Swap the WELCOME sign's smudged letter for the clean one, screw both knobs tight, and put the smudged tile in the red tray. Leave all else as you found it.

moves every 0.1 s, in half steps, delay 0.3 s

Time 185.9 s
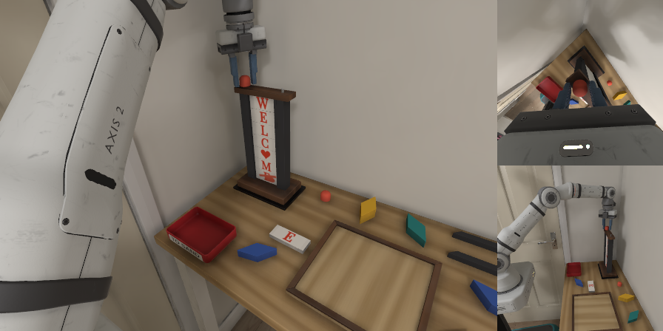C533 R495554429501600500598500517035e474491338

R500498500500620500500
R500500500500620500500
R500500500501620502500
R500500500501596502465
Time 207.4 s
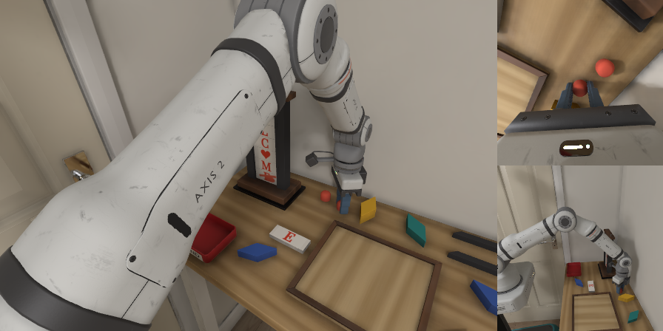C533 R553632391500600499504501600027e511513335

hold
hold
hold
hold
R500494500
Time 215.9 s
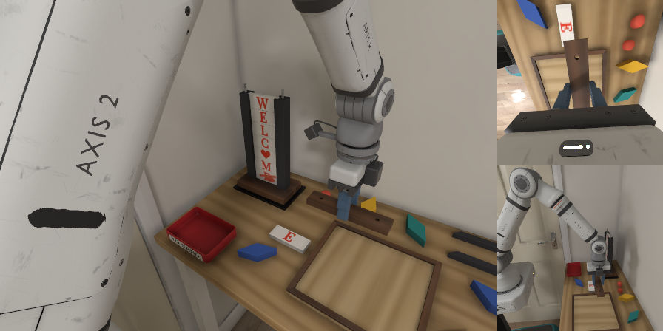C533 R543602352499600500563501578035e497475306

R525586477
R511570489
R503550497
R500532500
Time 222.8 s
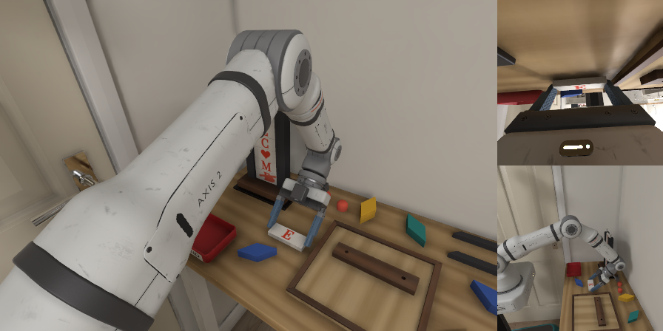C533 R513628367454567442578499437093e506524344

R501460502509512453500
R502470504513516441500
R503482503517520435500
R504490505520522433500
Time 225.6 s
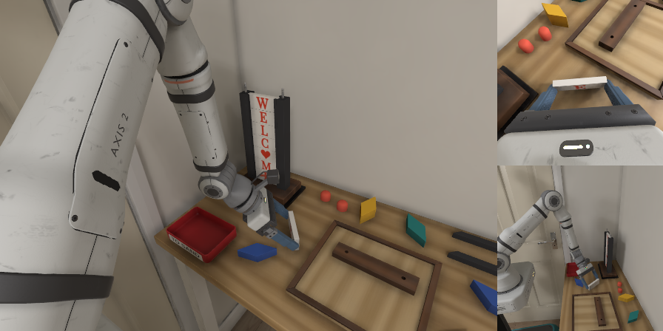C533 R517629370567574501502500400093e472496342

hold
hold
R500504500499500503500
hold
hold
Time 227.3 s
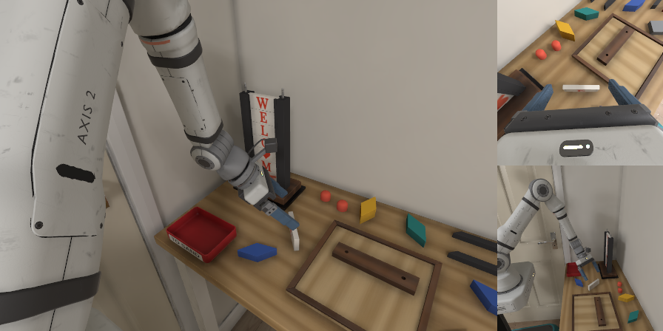C533 R515611371565576501509494401109e469482329

R489456509482474509460
R486450514479466511460
R484440519475460512466
R485438521474458515500
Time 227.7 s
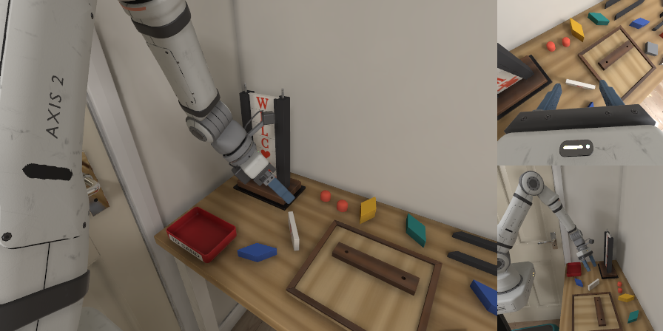C533 R512599373558581501531479407069e468475321

R485440526474456515500
R488442529474452515500
R490442532475450517500
R490442534475448517500
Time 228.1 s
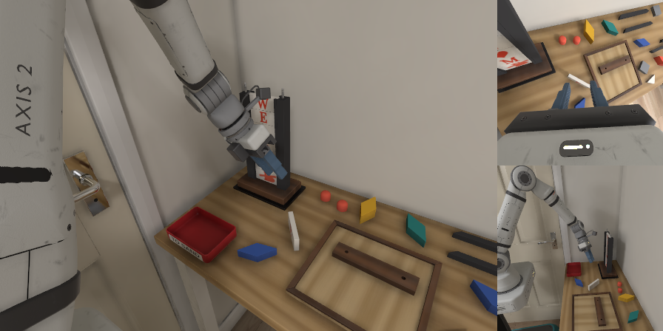C533 R509588377551586501555469423033e466470314

R493442540475444517500
R494444544477440518500
R496446547478438520500
R497448551480436519500
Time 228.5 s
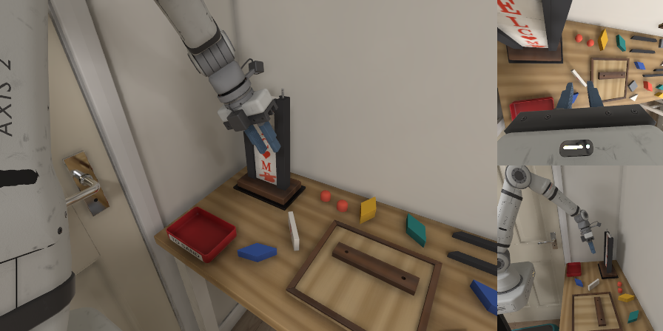C533 R507577382542591501578465448026e466467310

R499448556482434520500
R503450561482430520500
R506452567485426521500
R507456569489426522500
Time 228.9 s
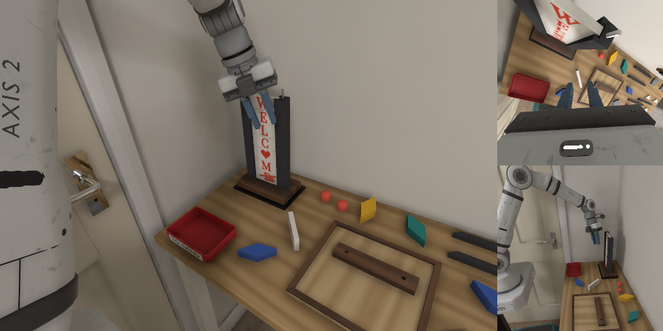C533 R505565393528596500596472495026e468468311

R508462568491428521500
R509466565495432519500
R508474555498444516500
R507482538500462511500
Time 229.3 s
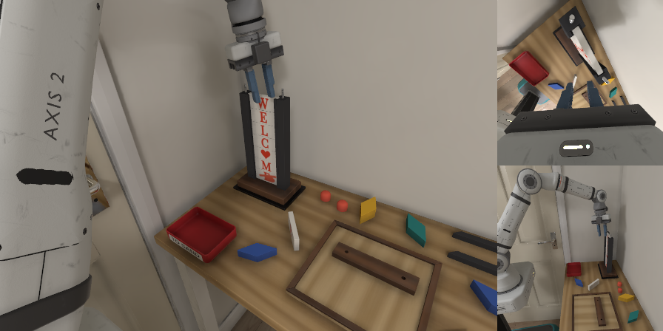C533 R506555406513599500589489545026e473474319

R504490520500478506500
hold
hold
hold
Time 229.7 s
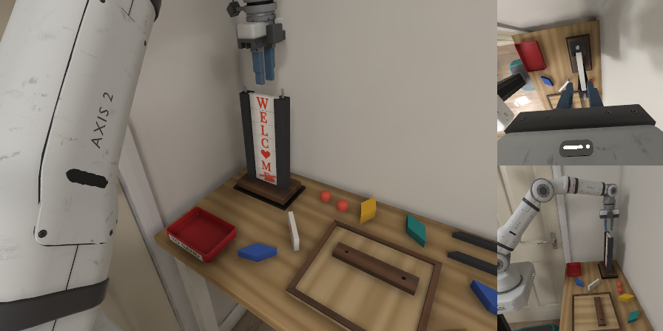C533 R507549417501600500566500575026e478483329

R500498500
hold
hold
hold
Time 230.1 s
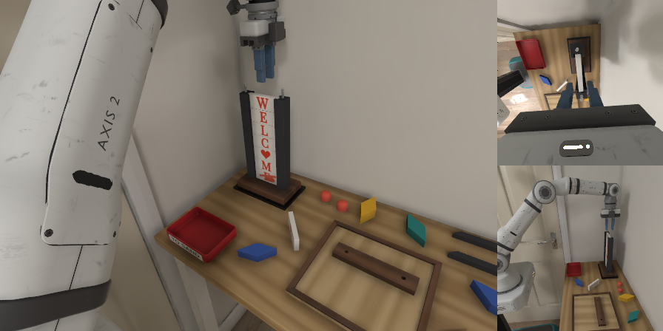C533 R508549418500600500562500578026e479485330

R500510500
R500522500
R500542500
R500556500
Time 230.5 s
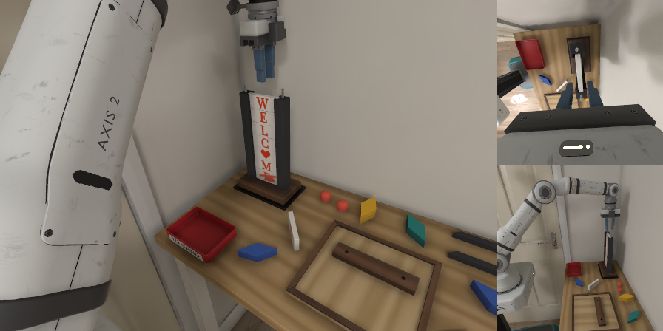C533 R508549418500600500563500578026e479485330

R500566500
R500568500
R500566500
R500562500
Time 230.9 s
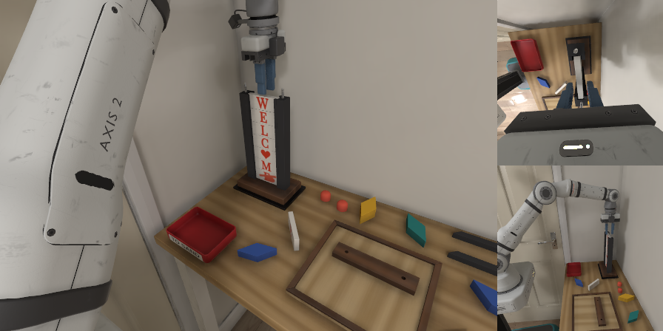C533 R508558419500600500563500578026e479485331

R500548500
R499532498
R499516498
hold
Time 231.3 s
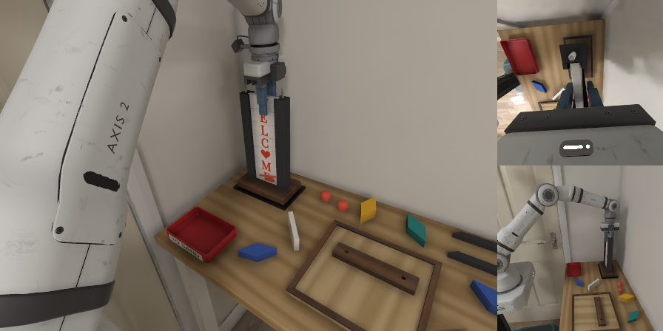C533 R508570419500600500563500578026e480488333

hold
R500498500500500500474
hold
R500498500
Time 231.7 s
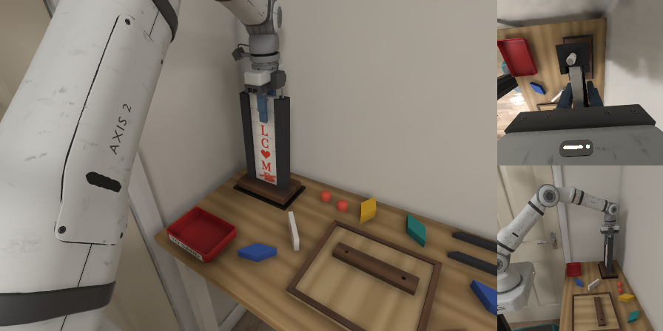C533 R508575418500600500563500578026e480489334

hold
hold
hold
hold
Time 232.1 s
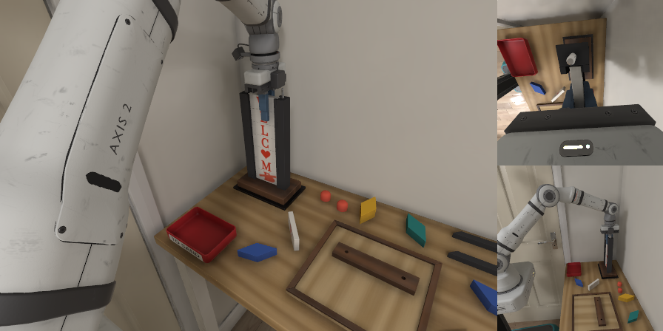C533 R508574418500600500563500578012e480489334

hold
R500486500
R500470500
R500444500
R500426500
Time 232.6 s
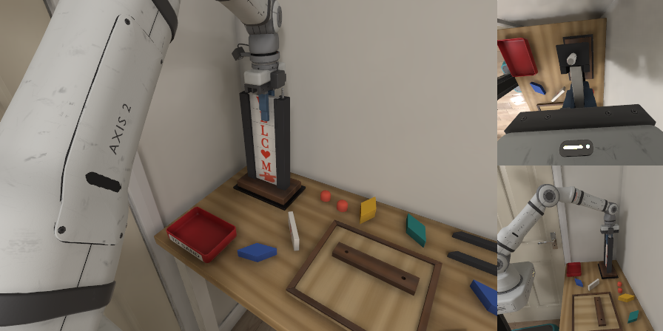C533 R508574418500600500563500578011e480489334

R500414500
R497412497
R486434482
R471462466
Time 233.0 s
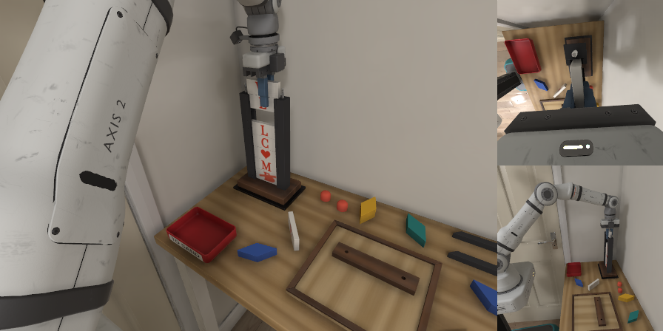C533 R508563418500600500563500578011e479487332

R455496449
R444528443
R444566454
R449592471
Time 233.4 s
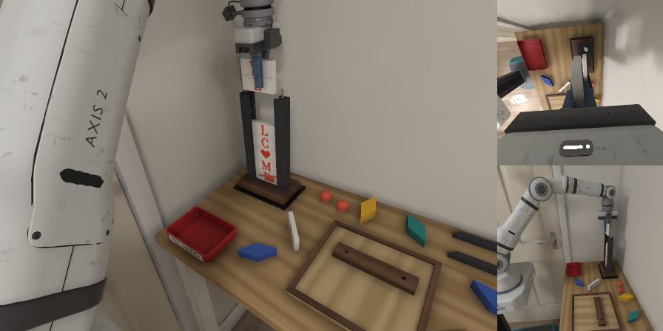C533 R504551414500600500563500578011e477481327

R457610490
R462614498
R465614504
R467612509
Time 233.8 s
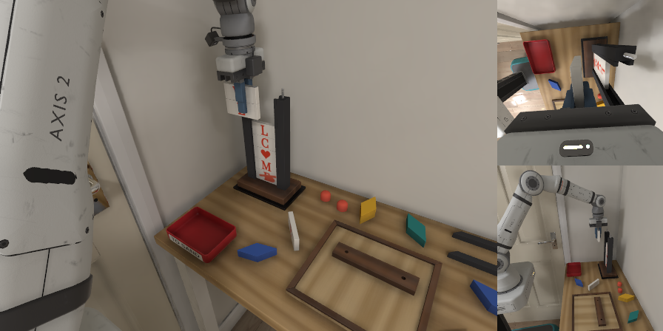C533 R493566406500600500563500578011e472475321

R470614517
R473614520
R478616520
R482614518
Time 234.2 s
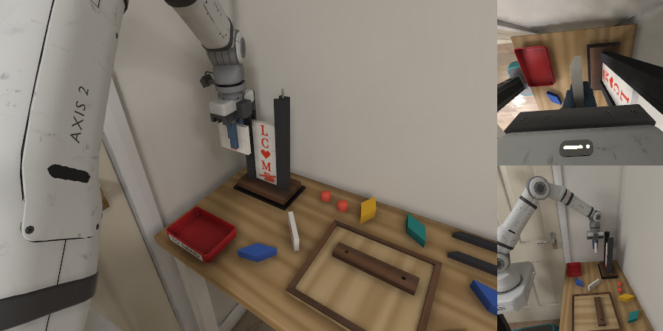C533 R487586406500600499562500578011e470480328

R488610513
R494602507
R498578501
R500554500
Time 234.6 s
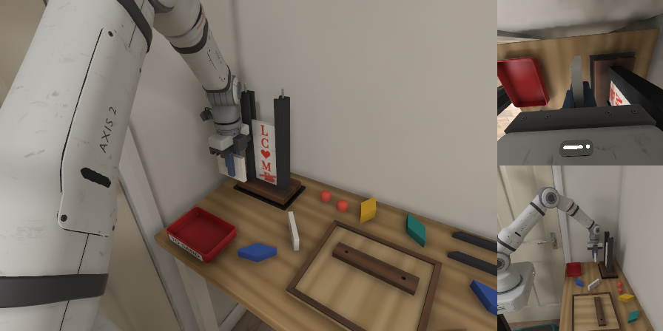C533 R482613410500600499562500578011e470492339

R500532500
R499522498
R500510500
hold
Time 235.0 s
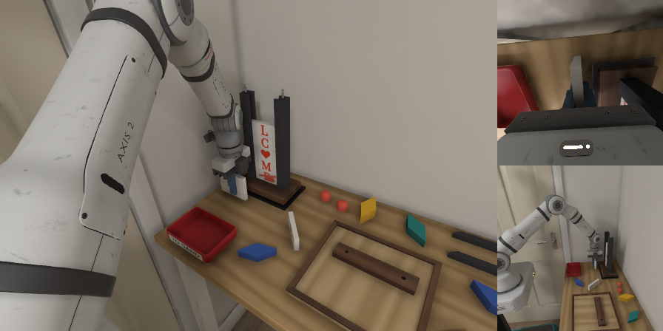C533 R481627411500600500562500578011e471502346

hold
R500504500500502500515
hold
hold
hold
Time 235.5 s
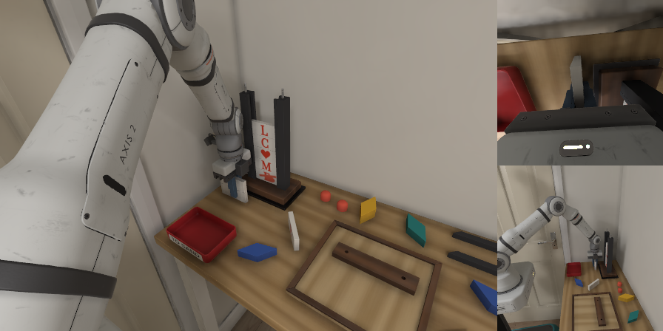C533 R481629411500600500562500578011e471503347

hold
hold
R499492498
R499480498
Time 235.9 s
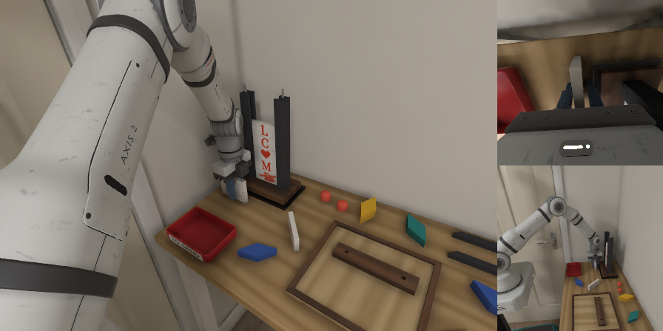C533 R481630411500600500563500578026e471504348

R500458500
R500432500
R503408497
R510392492
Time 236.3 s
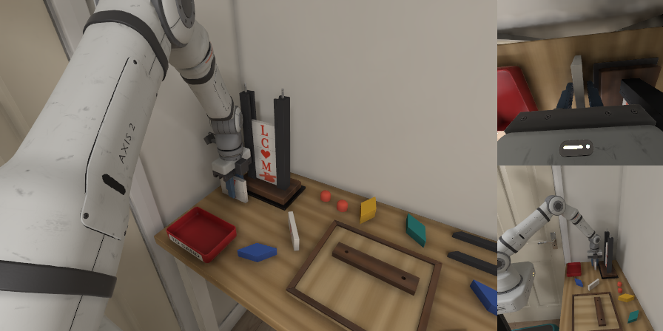C533 R481628411500600500563500578026e471502347

R523390486
R535392479
R541396474
R542394476
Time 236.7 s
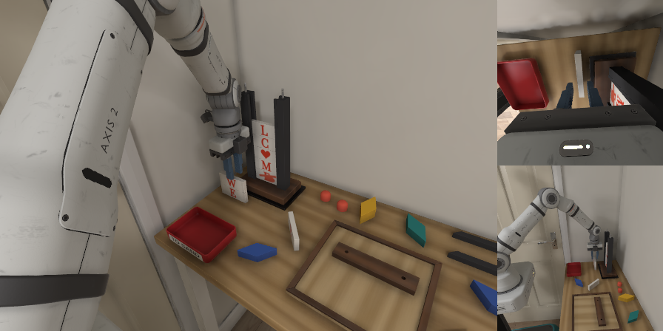C533 R483608410500600500563500578026e470493340

R539398480
R533404486
R526424489
R517446495
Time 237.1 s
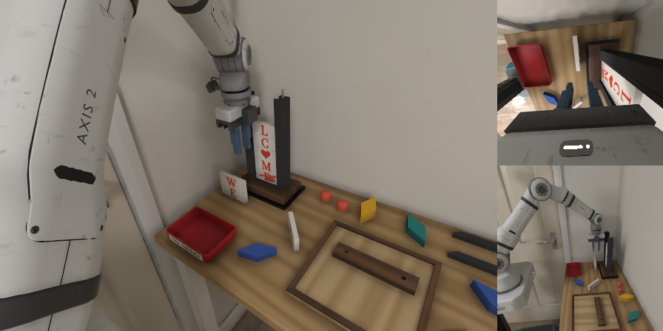C533 R491587406500600500563500578026e472482329

R509472496
hold
R500498500
hold
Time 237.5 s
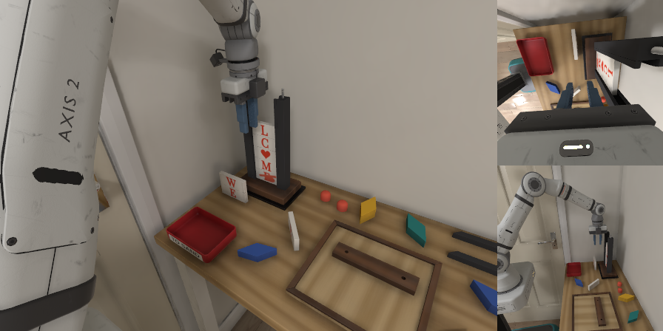C533 R496573404500600500563500578026e473476322

R500500500500498500500
hold
hold
hold
R506500508
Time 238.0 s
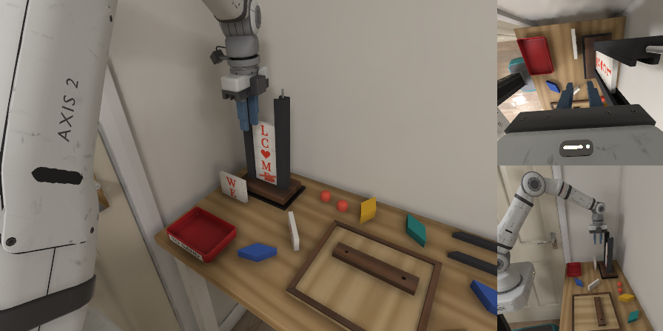C533 R496572404500600500563500578026e473476322

R517502519
R533506538
R545508553
R548514558
R544520553
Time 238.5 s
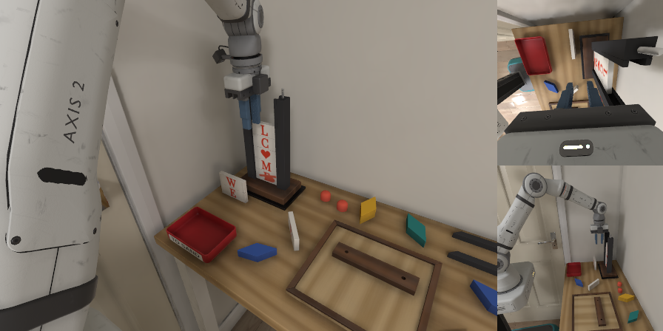C533 R498572406500600500563500578026e474477323

R529532534
R513542516
R502554504
R500560500
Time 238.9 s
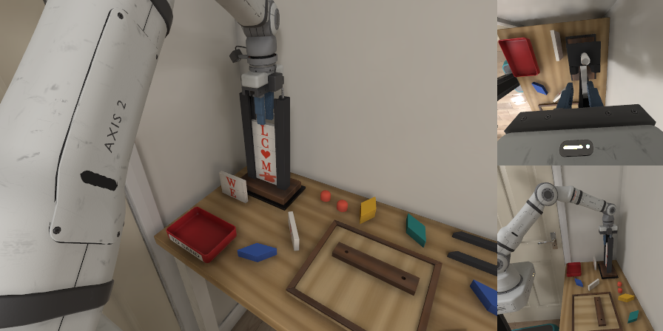C533 R507576417500600499563500578026e479487333

R500552500
R500534500
R499516498
R499506498
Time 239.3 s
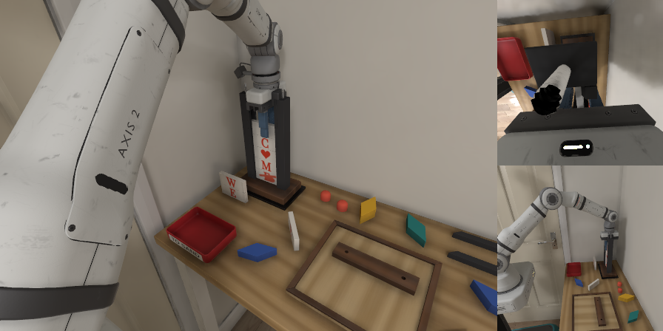C533 R508587418500600500562500578026e481492337

hold
R500498500500500500474
hold
hold
R500500500
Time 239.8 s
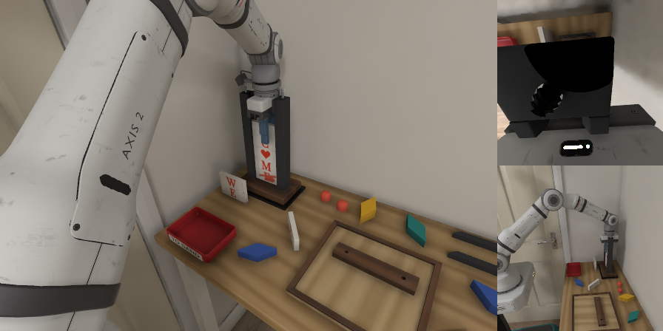C533 R508590418500600500562500578026e481494338

hold
R501500502
hold
hold
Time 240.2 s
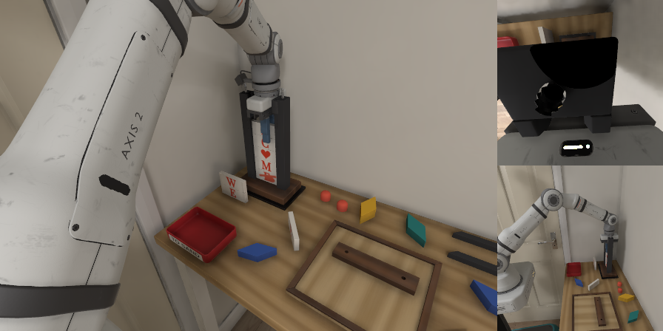C533 R508590418500600500563500578012e481494338

R501488502
R500472500
R500444500
R500424500
R500410500
R500404500
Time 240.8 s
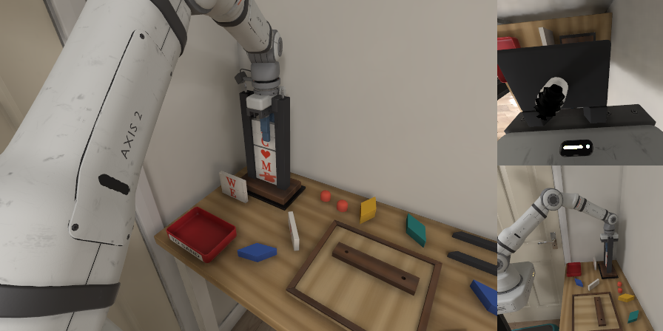C533 R508588418500600500563500578011e481493337

R500400500
R500400500
R499406498
R496414495
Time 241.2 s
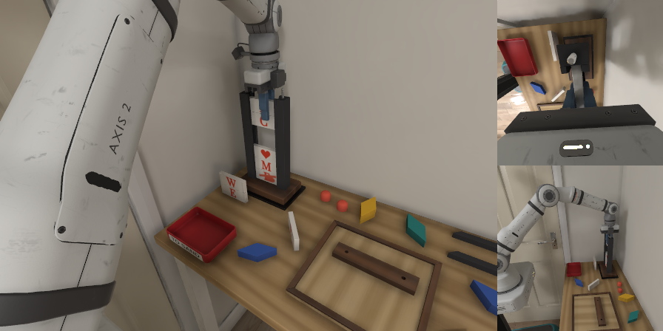C533 R508571418500600500563500578011e480488333

R486438482
R470464465
R460502445
R459530432
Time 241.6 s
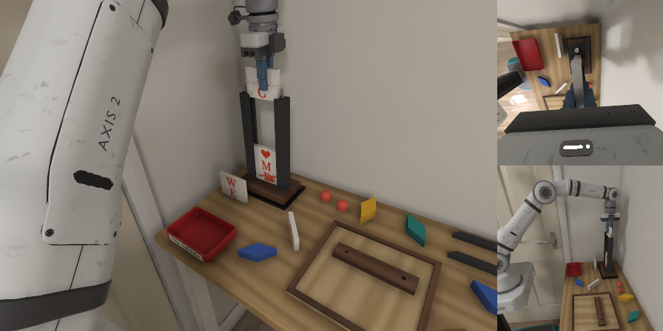C533 R507552418500600500563500578011e478485330

R475566433
R490590439
R504606451
R509610458
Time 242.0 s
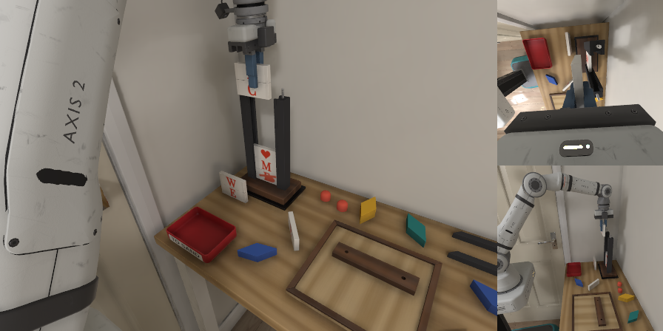C533 R501551408500600500563500578011e474476321

R510612466
R508614473
R505616487
R505618496
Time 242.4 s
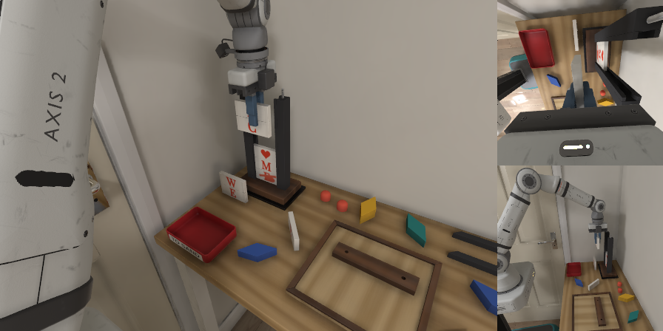C533 R500568399500600500563500578011e474473317

R504618500
R503616501
R503610501
R501602502
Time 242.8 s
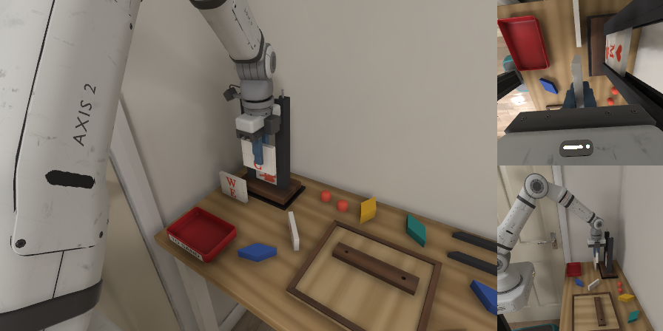C533 R501592394500600500562500578011e478479325

R501578502
R500552500
R500530500
R499520498
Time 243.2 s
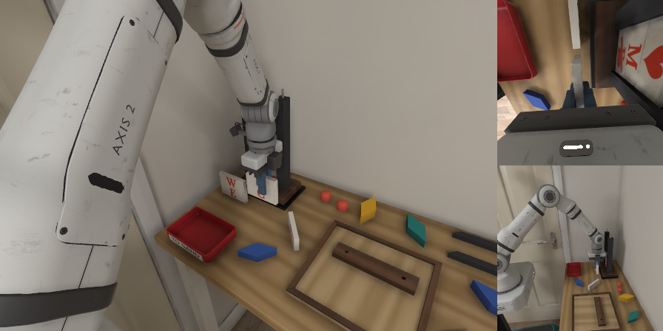C533 R502618394500600499562501578011e482490335

R500510500499502498500
hold
hold
R500504500500500500500
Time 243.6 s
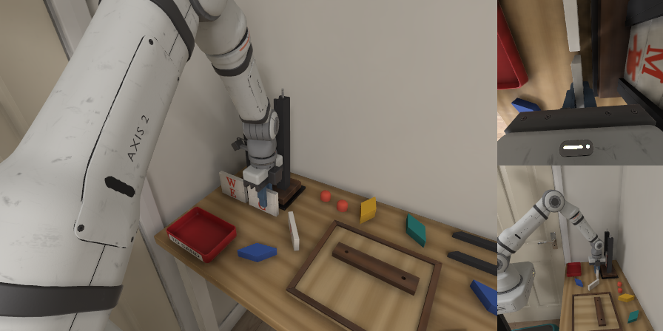C533 R502626394500600500562500578011e483495338

hold
hold
R500504500500500500515
hold
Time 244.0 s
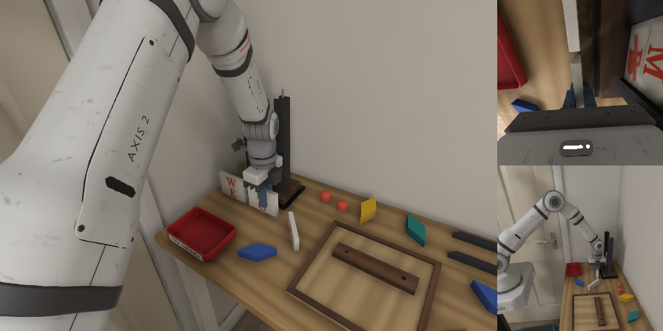C533 R502626394500600500563500578011e483495339

hold
hold
hold
hold
R500496500
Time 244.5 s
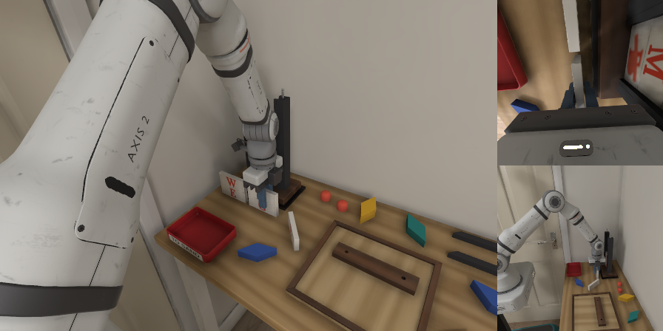C533 R502627394500600500563500578020e483496339

R500486500
R499470498
R499442498
R497418503501500497500
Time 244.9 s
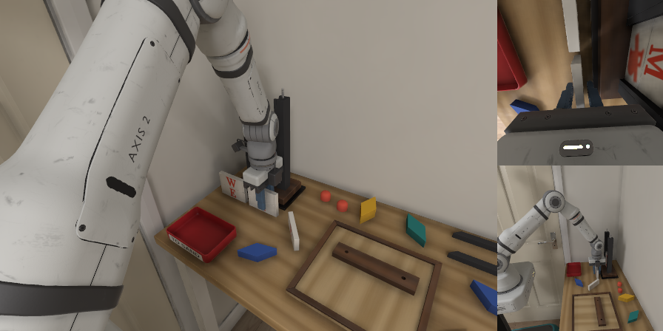C533 R502627394500600500563500578026e483496339

R491400515508500493500
R483396527514500488500
R475400534519500483500
R473412539521500483500
